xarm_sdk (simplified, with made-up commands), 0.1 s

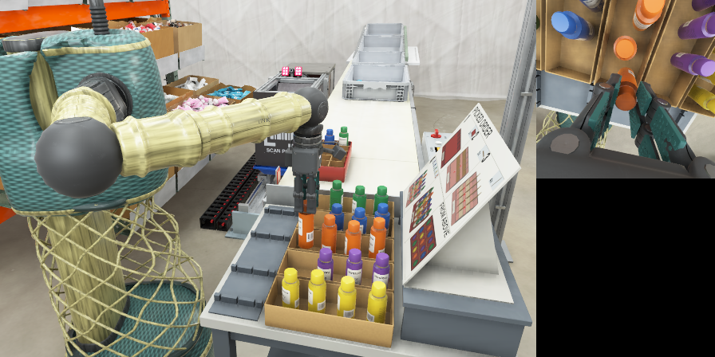R 606 -381 167, 0 1 -100, -27 -96 -1, 23. Base. Camera 522 -1269 631, -1 91 -41, 100 0 -2
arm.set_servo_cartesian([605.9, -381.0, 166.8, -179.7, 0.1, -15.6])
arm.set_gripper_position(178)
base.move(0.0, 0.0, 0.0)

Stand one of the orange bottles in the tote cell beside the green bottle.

arm.set_servo_cartesian([606.3, -379.3, 211.6, -179.8, 0.2, -15.6])
arm.set_gripper_position(2)
